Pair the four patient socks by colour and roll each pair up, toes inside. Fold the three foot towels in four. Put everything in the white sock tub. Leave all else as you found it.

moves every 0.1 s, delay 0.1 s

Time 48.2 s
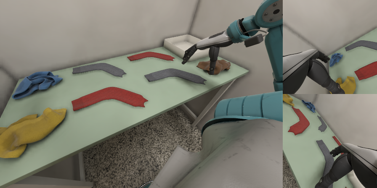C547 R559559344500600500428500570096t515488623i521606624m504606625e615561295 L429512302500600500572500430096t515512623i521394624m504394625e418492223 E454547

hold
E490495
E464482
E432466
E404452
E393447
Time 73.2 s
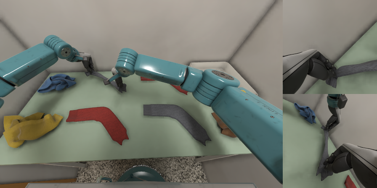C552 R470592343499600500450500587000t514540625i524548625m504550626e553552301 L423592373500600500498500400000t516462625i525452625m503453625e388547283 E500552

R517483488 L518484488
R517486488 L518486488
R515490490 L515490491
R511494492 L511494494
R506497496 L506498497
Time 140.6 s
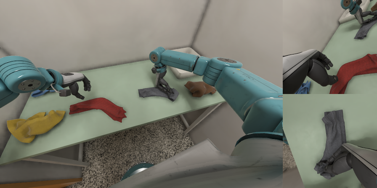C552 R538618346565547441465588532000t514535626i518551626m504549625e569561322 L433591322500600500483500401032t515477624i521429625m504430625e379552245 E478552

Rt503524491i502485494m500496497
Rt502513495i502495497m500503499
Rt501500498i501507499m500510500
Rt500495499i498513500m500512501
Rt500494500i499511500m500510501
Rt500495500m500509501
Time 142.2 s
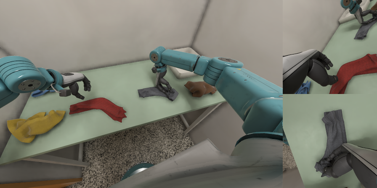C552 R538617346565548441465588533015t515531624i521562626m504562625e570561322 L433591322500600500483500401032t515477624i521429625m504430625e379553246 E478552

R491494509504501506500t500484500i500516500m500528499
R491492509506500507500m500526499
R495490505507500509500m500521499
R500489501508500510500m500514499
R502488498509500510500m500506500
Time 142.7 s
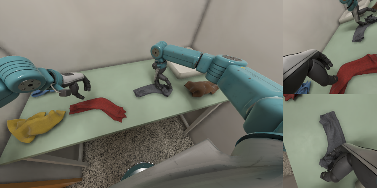C552 R535614350559560445456580541053t515515624i521579626m504589624e573559322 L433591322500600500483500401032t515477624i521429625m504430625e379552245 E478552

R503487497509501510500m500494501
R503487497509501510500m500487502
R504488497509500510500m500487501
R504490497509500510500
R504492496509500510500m500496500
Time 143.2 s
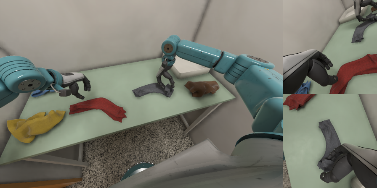C552 R536608349546578457443563553052t515514624i521580626m504583625e587556317 L433591322500600500483500402032t515477624i521429625m504430625e379552245 E478552

R504494496509500510500
R505495496509500510500
R505497496509500510500
R505499496509500510500
R505500495509500510500
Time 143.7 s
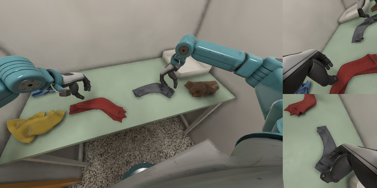C552 R537605347531591472433542562050t515514624i521580626m504579625e601554309 L433591322500600500483500402032t515477624i521429625m504430625e379552245 E478552

R506499495509501510500
R506499495509501511500
R506500494509500511500
R507501494509500510500
R507501494509500510500
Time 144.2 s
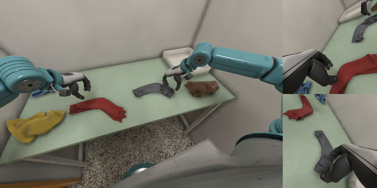C552 R539605345512598488428517567050t515514624i521580626m504579625e613549298 L433591322500600500483500402032t515477624i521429625m504430625e379552245 E478552

R508501494509500510500
R508501493509500510500
R507502493509500509500
R506502494508500508500
R505502495506500507500
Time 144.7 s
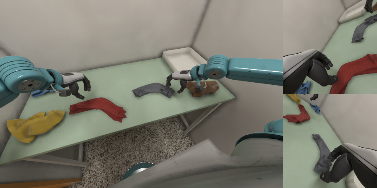C552 R543606342495600505427493568050t515514624i521580626m504579625e621540286 L433591322500600500483500401032t515477624i521429625m504430625e379552245 E478552

R503501496504500505500
R502501498
hold
hold
hold
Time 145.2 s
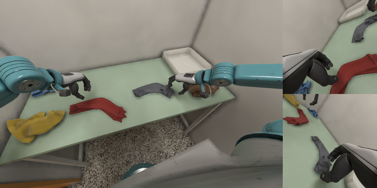C552 R544606341488599511428484567050t515514624i521580626m504579625e623536282 L433591322500600500483500401032t515477624i521429625m504430625e379552245 E478552

R499503502502498502500t500504500i500495500m500495500
R498506504503496504500
R498510507505493506500t501500500i500499500m500499500
R497513508506492507500t500505500i500497500m500499500
R497516508505494506500t500501500i500499500
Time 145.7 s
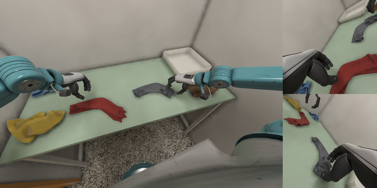C552 R543609343481597515425475561044t515517624i521576626m504576625e623537283 L433591322500600500483500401032t515477624i521429625m504430625e379552245 E478552

R497518506503496504500t500504500i500496500m500498500
R498518504502498502500t500501500i500500499m500499500
R498517502t499500500i500501500
R498513501t500499500i500501500
R499509501
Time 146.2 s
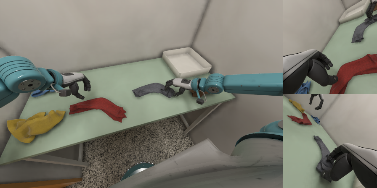C552 R541618346475595518423469556039t515520624i521574625m504574625e621543286 L433591322500600500483500401032t515477624i521429625m504430625e379552245 E478552

R500505500
hold
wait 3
R500500501
hold
R499501500
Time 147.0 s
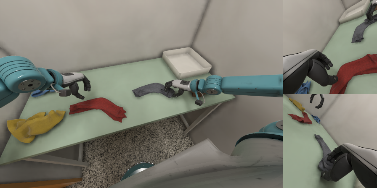C552 R541620346475595518423469556040t515519624i521574625m504574625e621545287 L433591322500600500483500401032t515477624i521429625m504430625e379552245 E478552

hold
hold
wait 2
R500501500
hold
hold
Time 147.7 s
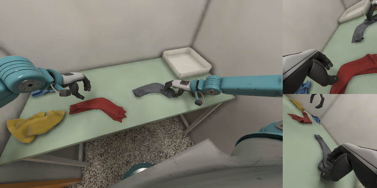C552 R541620346475595518423469556040t515519624i521574625m504574625e621545287 L433591322500600500483500401032t515477624i521429625m504430625e379552245 E478552

R500501501
hold
hold
Rt500503500i500497500m500497500
Rt500505500i500495500m500495500
Ri500495500
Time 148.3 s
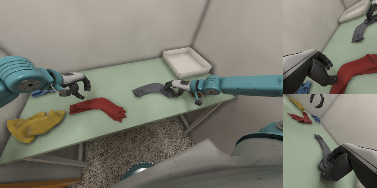C552 R541620346475595518423469556037t515521624i521573625m504572625e621545287 L433591322500600500483500401032t515477624i521429625m504430625e379552245 E478552

Rt500504500i500495500m500495500
R500500500t500504500i500495500m500495500
Rt500504500i500495500m500495500
Rt500504500i500495500m500495500
Rt500504500i500495500m500495500
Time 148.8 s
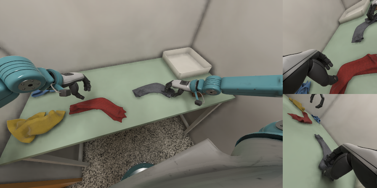C552 R541620346475595518423469556023t516527624i521565625m504565625e620545287 L433591322500600500483500401032t515477624i521429625m504430625e379552245 E478552

Rt500504500i500495500m500495500
Rt499504500i500495500m500495500
Rt499505500i500494500m500495500
Rt500505500i500494500m500495500
Rt500505500i500494500m500495500
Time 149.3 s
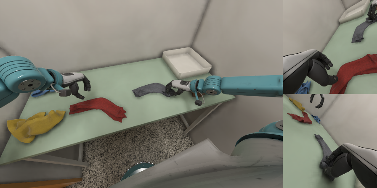C552 R541620346475595518423469556009t515533625i521557626m504557626e620545287 L433591322500600500483500401032t515477624i521429625m504430625e379552245 E478552

R500501500t500505500i500494500m500495500
Rt500506500i500493499m500494500
Rt500507499i500493498m500494499
Rt500506499i500496499
R500501500t501511497i499493498
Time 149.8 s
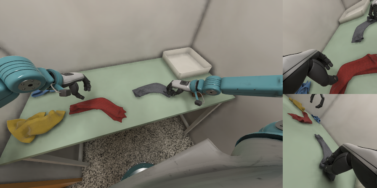C552 R541621346475595518423469556001t515535626i522551626m504551626e620545287 L433591322500600500483500401032t515477624i521429625m504430625e379552245 E478552

Rt501516495i499491496m500495497
Rt502519494i498488495m500494497
hold
R500501500t502518494
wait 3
R500501501
hold
hold
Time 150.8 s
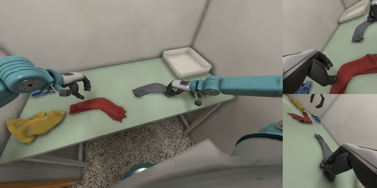C552 R541621346475595518423469556000t514536625i521551626m504551626e620545287 L433591322500600500483500401032t515477624i521429625m504430625e379552245 E478552

R499501500
hold
R500501500
hold
hold
R500501500
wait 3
R500502500
hold
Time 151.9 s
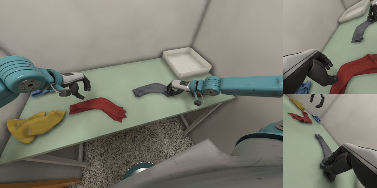C552 R541621346475595518423469556000t514536625i521551626m504551626e620546287 L433591322500600500483500401032t515477624i521429625m504430625e379552245 E478552

R500501500
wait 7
R500502500
hold
hold
R500501500
hold
hold
R500499501499500498500
R499497502497499496500
R498493502495499493500
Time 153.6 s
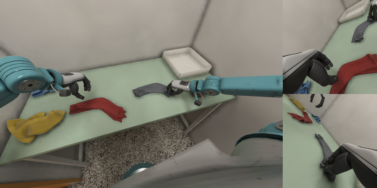C552 R541621346476595518423470556000t514536625i521551626m504551626e620546287 L433591322500600500483500401032t515477624i521429625m504430625e379552245 E478552

R497490501493499491500
R497489502492498489500
R497489502492498488500
R496489503492498488500
R496490503492498488500
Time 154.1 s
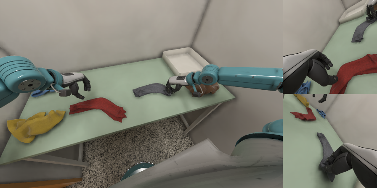C552 R540617347492600506418490556000t514536625i521551626m504550626e618546291 L433591322500600500483500401032t515477624i521429625m504430625e379552245 E478552

R496491503492498488500e486506518
R496493503492498487500e484506520
R495493503492498487500
R494494504492498487500
R494494505492498487500
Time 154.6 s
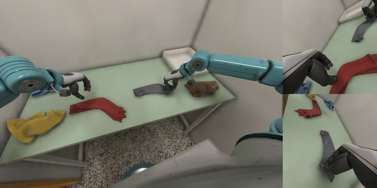C552 R540611343515599491416517552000t514536625i521551626m504550626e613549296 L434590317500600500484500401032t515477624i521429625m504430625e381551240 E478552

R494495504492497487500
R494496503493497488500
R494497503494497489500
R495498503495498491500
R496499502497499494500
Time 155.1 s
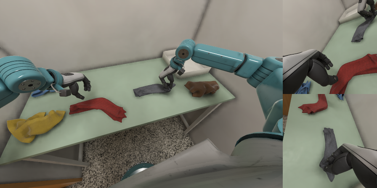C552 R537609349536591480421542545000t514536625i521551626m504550626e599554310 L433591322500600500483500401032t515477624i521429625m504430625e379552245 E478552

R498500501
hold
hold
R500500500499499499500
R499500501499499498500
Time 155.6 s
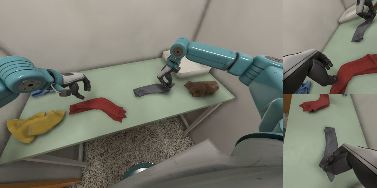C552 R536609349541588477423547543000t514536625i521551626m504550626e595554313 L433591322500600500483500402032t515477624i521429625m504430625e379552245 E478552

R498500502498498497500
R497501503497497494500
R495501503495496491500
R493501503495494489500
R492501504495493489500
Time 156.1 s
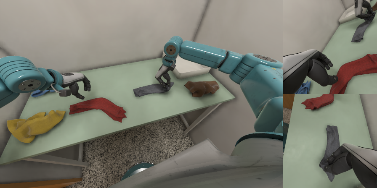C552 R534609351552582475426558535000t514536625i521551626m504550626e589555316 L433591322500600500483500401032t515477624i521429625m504430625e379552245 E478552

R492501504496493489500
R491501504496493489500
R491501504496493490500
R490501504497492491500
R490502504498492491500
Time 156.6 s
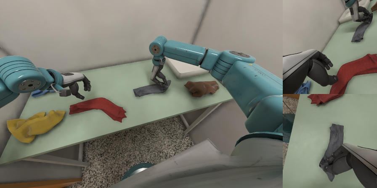C552 R531609353569568477435573521000t514536625i521551626m504550626e574555322 L433591322500600500483500401032t515477624i521429625m504430625e379552245 E478552

R490503504498492491500
R489506504498491491500
R488509504499491491500
R488511503499491493500
R489511503499492494500
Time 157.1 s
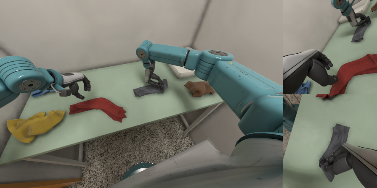C552 R525612355582555486446583509000t514536625i521551626m504550626e560556325 L433591322500600500483500401032t515477624i521429625m504430625e379552245 E478552

R492509502499494495500
R494506502500496497500
R497503501500498499500
R499501500
hold
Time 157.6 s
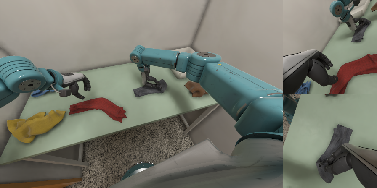C552 R522615356586550493450587504000t514536625i521550626m504549626e552557325 L433591322500600500483500401032t515477624i521429625m504430625e379552245 E478552

hold
R498500500500498499500
R496501500500497498500
R493501500500495498500
R492501500500494497500
R492501501500494497500
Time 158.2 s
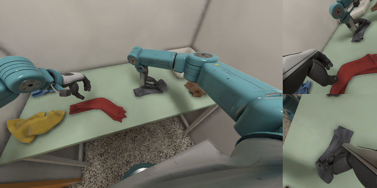C552 R520615357588548497452588501000t514536625i521550626m504549626e549557325 L433591322500600500483500401032t515477624i521429625m504430625e379553245 E478552

R494501501500496498500
R497501500
hold
hold
hold
R500499500t502515495i500491497m500498498
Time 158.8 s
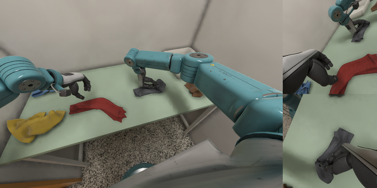C552 R518615357589546502454589499000t514536625i521550626m504549626e546558324 L433591322500600500483500401032t515477624i521429625m504430625e379552245 E478552

Rt502507497i500499499m500504499
R501498500t501498499i500511501m500510500
R501498500t501496499i500511500m500510500
R501498500t501494500i500510499m500509500
R501498500t500496500i500504499m500504500
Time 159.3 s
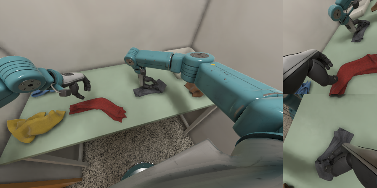C552 R519615357589546501454589499010t515534624i521560626m504559625e546557324 L433591322500600500483500401032t515477624i521429625m504430625e379553245 E478552

Rt500499500i500501500
Ri500499500m500499500
hold
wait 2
R496497500500500501500t500494500i500506500m500506500
R491493500500500504500t500488500i500512500m500512500
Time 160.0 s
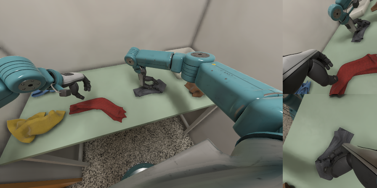C552 R519614357589546501454589499014t515532624i521562625m504561625e547557325 L433591322500600500483500401032t515477624i521429625m504430625e379553245 E478552

R489488500501500507500t500484500i500516500m500516500e503491503
R490486500501500509500t500487500i500512500m500512500
R495487500500500511500
R499489500499499512500
R502490500499499513500
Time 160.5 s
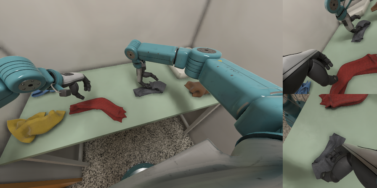C552 R514609357581559502441581499049t515515624i521579625m504579625e550554326 L433591322500600500483500402032t515477624i521429625m504430625e379553245 E478552

R503491500500500514500
R503492500500500514500
R504493501499499514500
R504493501499499514500
R504494501499500515500
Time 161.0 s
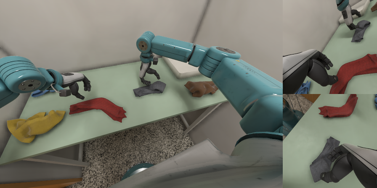C552 R515605357564577503423564497050t515514624i521579625m504579625e563553325 L433591322500600500483500401032t515477624i521429625m504430625e379553245 E478552

R504496500499500515500
R504497500499500514500
R505498501499500514500
R505499501500500514500
R506499501500500514500
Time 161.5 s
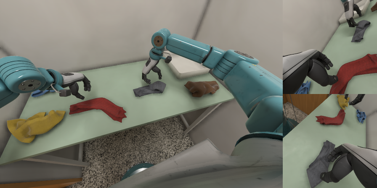C552 R516603357541591502409541497050t515514624i521579625m504579625e576555322 L433591322500600500483500401032t515477624i521429625m504430625e379553245 E478552

R506499501499500514500
R507500501499500514500
R508501500499500514500
R509501500499500514500
R510500501500500514500e521501488
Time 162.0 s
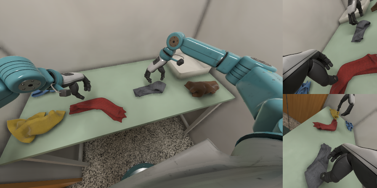C552 R519604357517599501401517496050t515514624i521579625m504579625e588557316 L433591322500600500483500402032t515477624i521429625m504430625e379553245 E478552

R510500501500500514500e520500488
R511501500499500514500
R511502500499500514500
R512502501499500514500
R511502501500500513500
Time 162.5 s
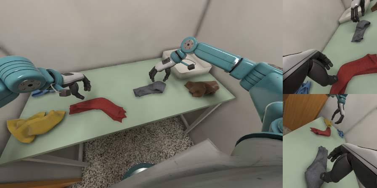C552 R523604358491600500400491496050t515514624i521579625m504579625e598559310 L433591322500600500483500401032t515477624i521429625m504430625e379552245 E478552

R510502501500500511500
R508502501500500508500
R505501500499500506500
R503501500
R501500500500500501500
